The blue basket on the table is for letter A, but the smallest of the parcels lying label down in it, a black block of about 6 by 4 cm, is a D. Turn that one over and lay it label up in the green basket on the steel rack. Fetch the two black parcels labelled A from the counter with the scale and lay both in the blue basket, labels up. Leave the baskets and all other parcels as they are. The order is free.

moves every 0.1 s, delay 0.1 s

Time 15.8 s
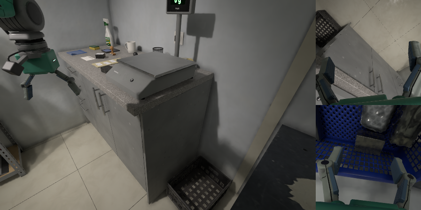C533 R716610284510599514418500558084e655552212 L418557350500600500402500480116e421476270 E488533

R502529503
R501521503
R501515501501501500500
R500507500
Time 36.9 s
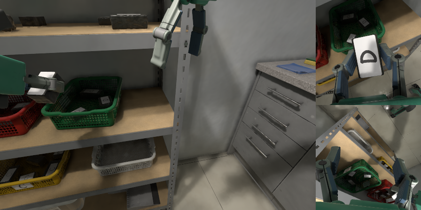C534 R508519318489599509432500427090e594492308 L438537324505556583600500494039e369481234 E488533

R501520499e499522501 L501519499e500522501
R501520499e499522501 L501520499e500522501
R501520499e499522501 L501520499e500522501
R501518499e499521500 L501517499e500522500
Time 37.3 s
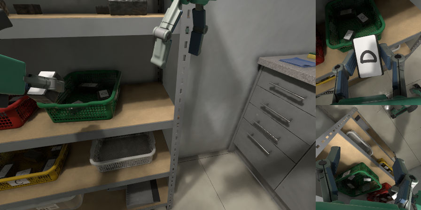C534 R508519318489599509432500427090e594492308 L438536324505556583600500494039e369481234 E488533

R501513499e497519500 L501512499e500520498
L500505499e500512498
R500500498
hold
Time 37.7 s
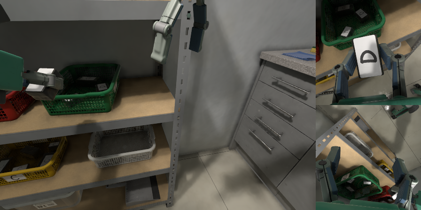C534 R508516318489599509432500427090e593490308 L438534324505556583600500494039e369480233 E488533

hold
hold
L499502507501500500500
L496504516502500500500
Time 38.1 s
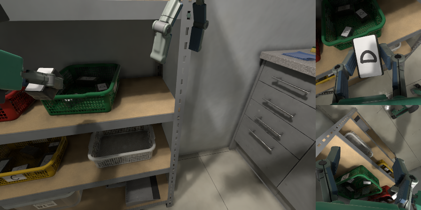C534 R508517317489599509432500427090e593490308 L438535324505556583600500494039e369480234 E488533

R501499500 L492508529504500500500
L489511538506500500500e497515527
L488513544507500500500e496520531
L487513547507499499500e497522532
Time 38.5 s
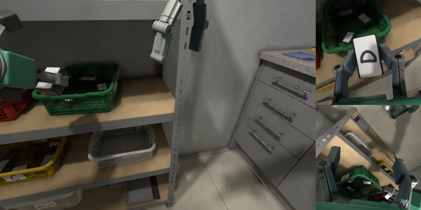C534 R508517318489599509432500427090e593490308 L434539337505551586600500494039e368485243 E488533

L486513547507499499500e499522531
L486513547507498500500e500522531
L484512546506496500500e504521531
L484511546504494500500e508518530
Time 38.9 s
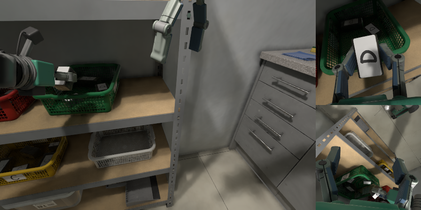C534 R508517317489599509432500427090e593490308 L429545357503544590600500497039e369493256 E488533

L482509544502491500500
L481509542501489500500
L480508541499487499500
L479507541498486499500e525510530
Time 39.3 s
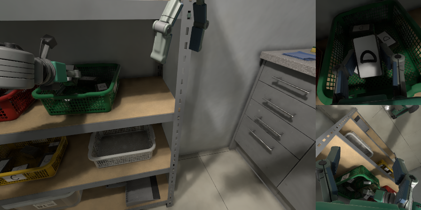C534 R508517317489599509432500427090e593490308 L421550375491542590600500510039e376497267 E488533

L479506541498485500500e527512531
L479509539498485500500e528515531
L481513535494487499500e528516530
L485518529490489497500e526519527
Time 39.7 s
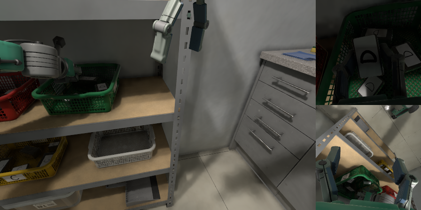C534 R508517317489599509432500427090e593490308 L412554392474546585595500530039e386502278 E488533

L491521518486493495500
L496524508484497493500
L499524503483499492500
L499525501483500493500
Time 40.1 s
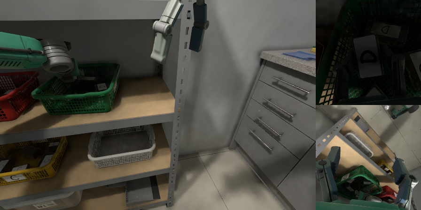C534 R508517317489599509432500427090e593490307 L408564399471564571593500538039e392509285 E488533

L500525501483500493500
L499524500483500493500
L500521500485500494500
L500516499489500495500
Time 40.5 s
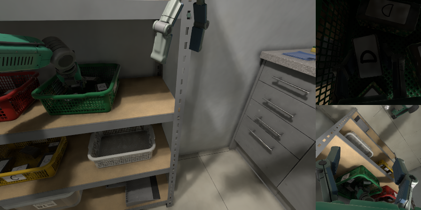C534 R508517317489599509432500427090e593490307 L408575400478582553593500538039e397519291 E488533

L500508499494500497500
hold
L500501498
hold
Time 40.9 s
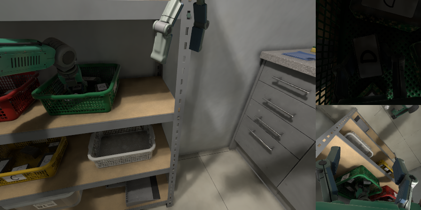C534 R508517317489599509432500427090e593490308 L408578400481587547593500538039e399522293 E488533

L500501498500500500514
hold
hold
hold
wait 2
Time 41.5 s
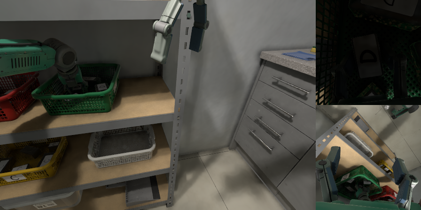C534 R508517317489599509432500427090e593490307 L408579400482587546593500537053e399522292 E488533

L500496498
L500491498504500502500
L500485498509500504500e491490494
L500476497514500506500e487481489
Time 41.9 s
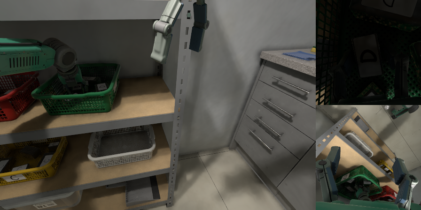C534 R508517317489599509432500427090e593490307 L408576400479583551593500538054e397519291 E488533

L500470496518500508500e488475486
L500466496521500509500e492472485
L502466495522500509500e495474486
L505466490521502508500e493475484
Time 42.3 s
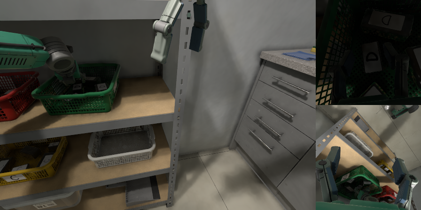C534 R508517317489599509432500427090e593490308 L408564399470563572593501538054e392507284 E488533

L509467482519505507500e488477481
L514474470514510504500e480480476
L520481461509513502500e474483472
L523486455504515501500e472487471
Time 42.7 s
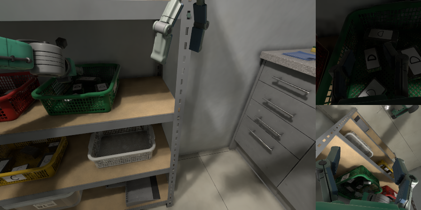C534 R508517317489599509432499427090e593490308 L414553388477544587597500526054e384498274 E488533

L524487454502516500500e473490471
L523488455502515500500e475492471
L522488454501514500500e478493472
L521487452499512501500e482491471
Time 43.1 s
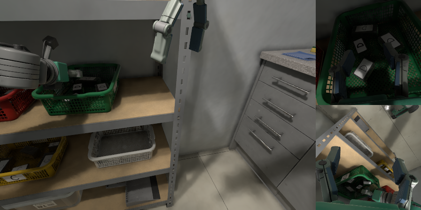C534 R508517317489599509432499427090e593490308 L423549369496541591600500505054e374493261 E488533

L520485450498509501500
L519484447496506500500
L518483445494503500500e498478467
L517482444492501500500e502476466
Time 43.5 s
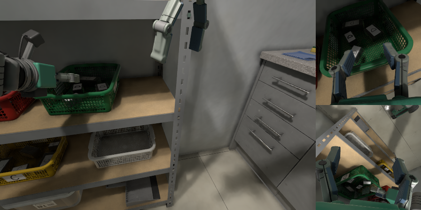C534 R508517317489599509432500427090e594490308 L431543348504545589600500495054e370486248 E488533

L517482443492500501500e505476465
L517482443491498500500e508477465
L516484445490494499500e503487475
L511488458488484495500e506493496
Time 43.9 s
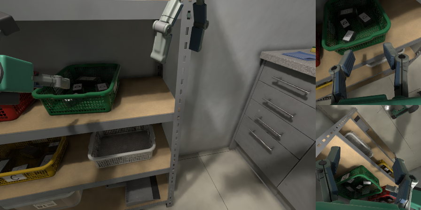C533 R508517318489599509432500427090e593490308 L437536325502555584600499498054e371478234 E488533

L505494473486474492500e518489510
L503498484485469491500e530482514
L502498488486468491500e534481514
L502498489486468490500
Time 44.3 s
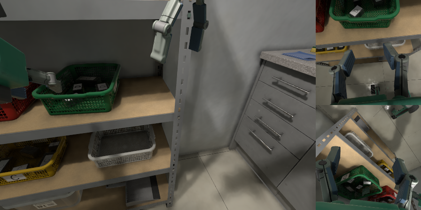C534 R508517318490599509432500427090e593490308 L438535316479571568592490538054e381472237 E488533

L501499490487468490500
L501499490488468490500
L500499490489468491500e521495514
L500498490490468490500e517498514
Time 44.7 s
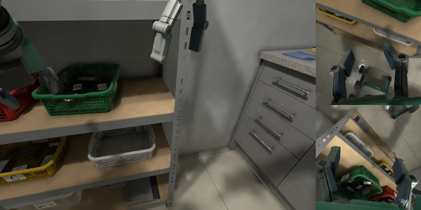C534 R508517318489599509432500427090e593490308 L438535312465584541564489576054e391468242 E488533

L500499491491467490500e514499513
L500499491494466490500e512499510
L501499492496466490500
L500498493498467490500
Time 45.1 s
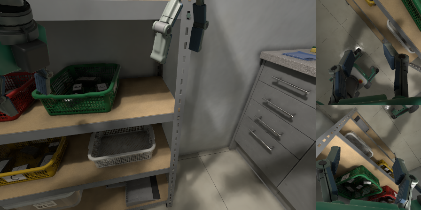C534 R508517318489599509432500427090e593490308 L439535309465592515519491598054e396467245 E488533

L500498494500467491500
L500499495502466492500
L500499496503465493500
L500498497505466493500e503498497
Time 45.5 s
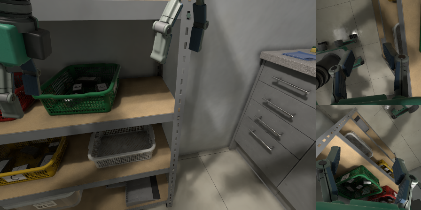C534 R508517318489599509432500427090e593490308 L439535307472596501470490595054e399465244 E488533

L500498498506466494500
L499499498507466494500
L500499498507466494500e502496492
L500498497507466494500e493501496
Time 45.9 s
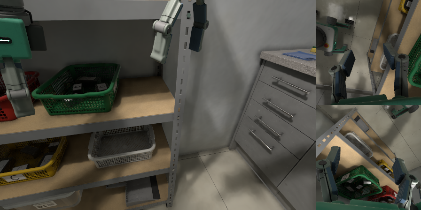C534 R508517318489599509432500427090e593490308 L439535307481598499428487568054e400464240 E488533

R500500499500501500500 L500498498507466494500e490502497
R503504501500504500500 L500499498506466494500e488504498
R509509502499509499500 L500498498506466494500e486505498
R516517505498517499500 L500498498506466494500e480509500
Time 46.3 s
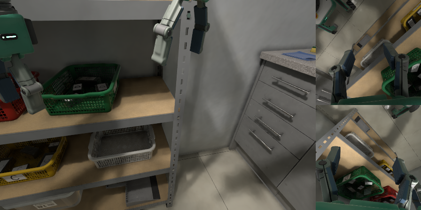C534 R509519318490599510427500431090e595491308 L439535306490599501404490525053e395465239 E488533

R521524508498523499500 L500498498507466494500e481508499
R524528509498525498500 L500499498506469495500e483508499
R524528508498525498500 L500499498505473496500e489505498
R518522506499520499500 L500499499504480497500e491505500
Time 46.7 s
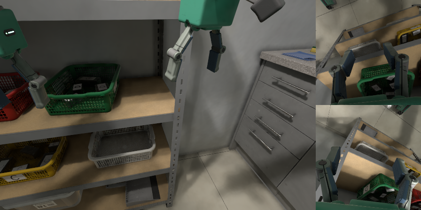C534 R518530322496600509409500460090e603494307 L439535306496600506402497481053e388468237 E488533

R512514504499513499500 L500498499503487498500e491505503
R506506501499507499500 L500498499501494499500
hold
L500499499
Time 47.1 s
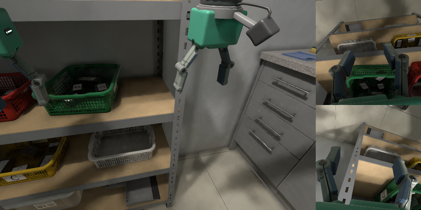C534 R522535323498600508404500472090e605496307 L439535306497600508405499469053e386469238 E488533

hold
R500498499
hold
R500497499 L500497499
R500492499e499495501 L500492499e500495502
R500485499e499487501 L500485499e499487502
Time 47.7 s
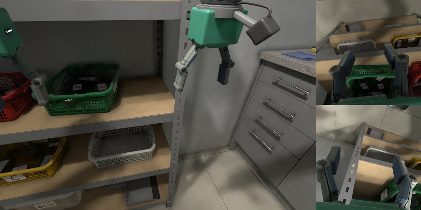C534 R522534323498600508404500472090e605496307 L439534306497600508405499469054e386469237 E488533

R500477499e499480501 L500478499e500480502
R500472498e499477500 L500473498e501478501
R500472498e499477500 L500472499e501478500
R500474499e499478500 L500474499e501479501
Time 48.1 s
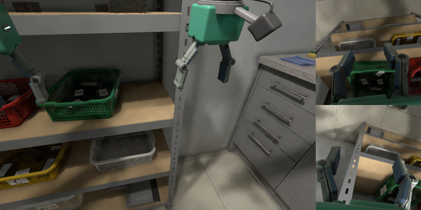C534 R522533323498600508404500472090e605495306 L439533306497600508405499469054e386469237 E488533

R500478499e499480501 L500478499e500480502
R500479499e500480501 L500479499e500480502
R500479499e500480501 L500479499e500480502
R500478499e500480501 L500478499e500479502
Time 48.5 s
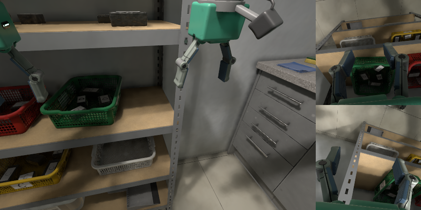C534 R522533323498600508404500472090e605495306 L439533306497600508405499469054e386469237 E488533

R500478499e500480501 L500478499e500479502
R500477499e499479501 L500477499e500479502
R500477499e499479501 L500478498e500479502
R500479498e500480502 L500479498e500479502
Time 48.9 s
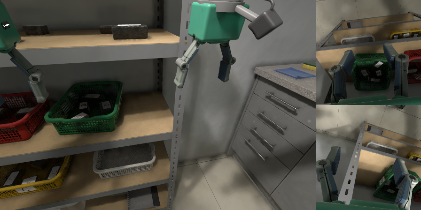C534 R522533323498600508404500472090e605495306 L439533306497600508405499469054e386469237 E488533

R500485498e500483503 L500484499e499480503
R500492499 L500491499
hold
hold
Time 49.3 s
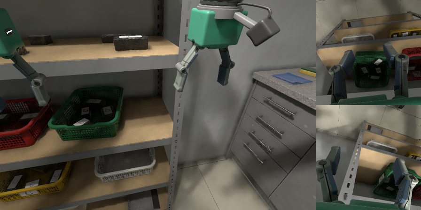C534 R522535323498600508404500472090e605496307 L439535306497600508405499469053e386469238 E488533

hold
hold
hold
B501497496
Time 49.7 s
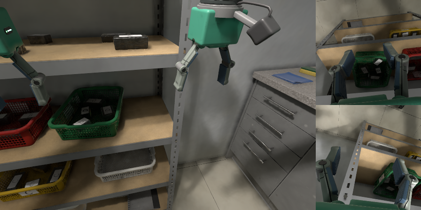C534 R522534323498600508404500472090e605496307 L439535306497600508405499469054e386469237 E488533

B502491488
B504483477
B506476466
B508468456
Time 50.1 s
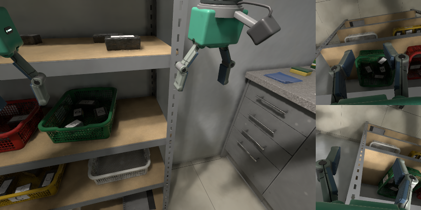C533 R522534323498600508404501472090e608496307 L440535306498600508405500469054e389469238 E488533

B509461447
B510456439
B510452431
B511447425
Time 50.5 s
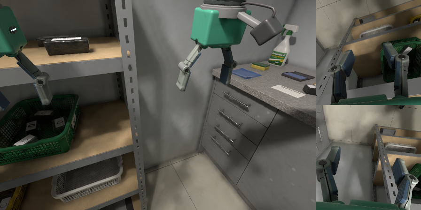C534 R523534323498600508404500472090e608496307 L440535306497600508405499469054e388469238 E488533

B512444421
B512442418
B512440416
B512439415
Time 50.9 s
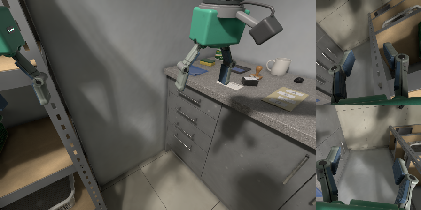C534 R522534323498600508404500472090e607496306 L439535306497600507405499469054e387469237 E488533

B512441416
B511443419
B511446424
B510449429
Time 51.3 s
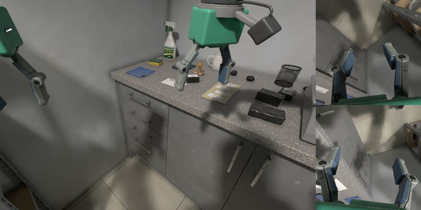C534 R522534323498600508404500472090e605496306 L439534306497600507405499469054e385469237 E488533

B510455436
B509460444
B508467453
B506473462
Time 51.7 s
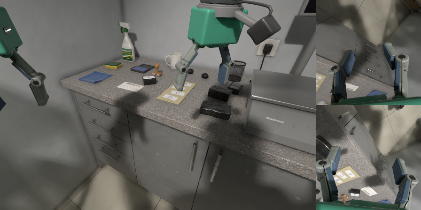C534 R521534323497600508404500472090e604496306 L438534305496600507405499469054e384469237 E488533

B504481472
B503489483
hold
hold
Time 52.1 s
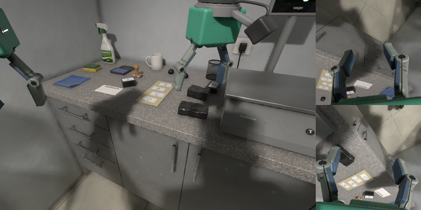C534 R520534323497600508404500472090e602495307 L437534305496600508405499469054e383469236 E488533

hold
hold
hold
hold
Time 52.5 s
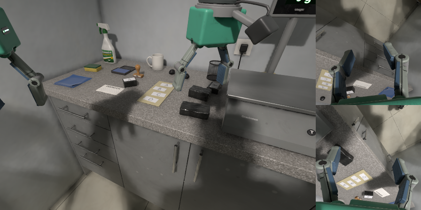C534 R521534323498600508404500472090e605496307 L438535306497600508405500469054e386469237 E488533

hold
hold
hold
hold
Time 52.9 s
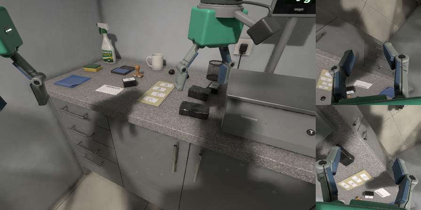C534 R522534323498600508404500472090e605496307 L439534306497600508405499469054e386469237 E488533

B501501499
B505505495
B513512488
B523520481
B531528474
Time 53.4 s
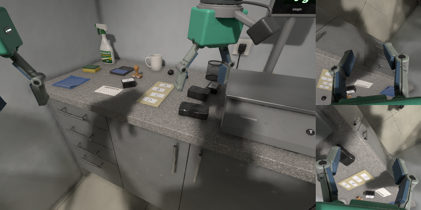C533 R521534323497600508404500472090e602496308 L438534306496600508405499469054e382469240 E488533

B538535468
B544539462
B549542459
B551544456
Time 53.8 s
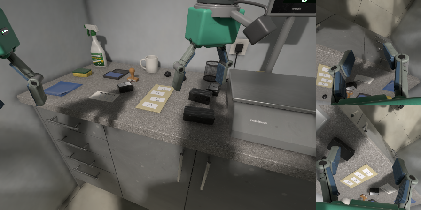C533 R520534323498600508404500472090e602495308 L437534306497600508405499469054e381469241 E488533

B552545455
B552544455
B551542458
B547540461
